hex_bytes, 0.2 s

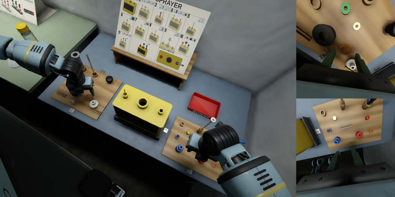R 224 623 98, 0 100 0, 90 0 -43, 35. L -286 725 405, 0 100 0, 100 0 7, 58. Base. Camera 769, 5 88 47, 100 -6 0

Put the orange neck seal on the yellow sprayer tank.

85EA2E8C2800800800ADD80080080080080080077D800800800
